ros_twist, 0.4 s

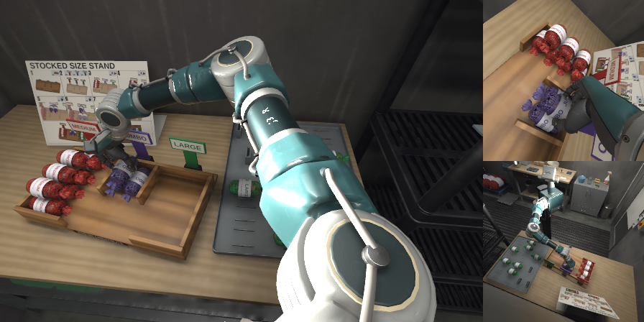R 651 -241 929, -17 -7 -98, 91 36 -19, 33, tips 16 14 124, 15 79 126, 6 45 62, -10 42 56, -22 41 51. Base. Head -55 48. Camera 100 -69 1470, 38 -55 -75, -82 -57 0

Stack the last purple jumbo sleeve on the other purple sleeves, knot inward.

twist: {linear: {x: 0.000, y: 0.001, z: -0.004}, angular: {x: 0.00, y: 0.00, z: 0.00}}
gripper: {position: 0.037}
thumb: {thumb_x: -0.002, thumb_y: -0.032, thumb_z: 0.003}
index: {index_x: -0.001, index_y: 0.032, index_z: 0.003}
middle: {middle_x: 0.000, middle_y: 0.000, middle_z: 0.000}
ring: {ring_x: 0.000, ring_y: 0.000, ring_z: 0.000}
little: {little_x: 0.000, little_y: 0.000, little_z: 0.000}
cmd_vel: {linear: {x: 0.000, y: 0.000}, angular: {z: 0.000}}
head: {pan: 0.00, tilt: 0.00}
